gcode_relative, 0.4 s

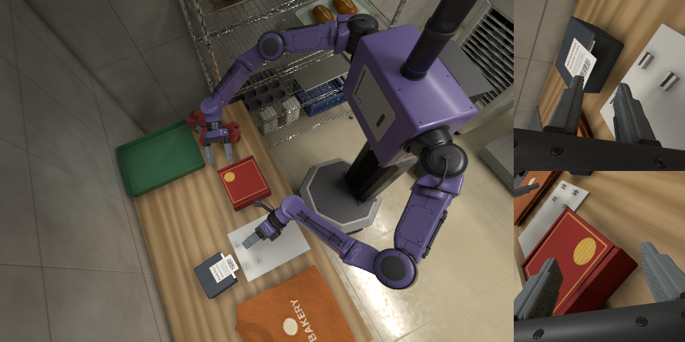R 645 -109 100, 14 87 -47, 83 -36 -42, 86. L 613 246 115, 82 23 -52, -42 -37 -83, 35. Base. Camera 555 399 1083, -4 -39 -92, -96 27 -7

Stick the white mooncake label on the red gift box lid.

T2 G91 G1 X15.4 Y13.3 Z-3.8 A6.1 B1.1 C-3.1 S34.7
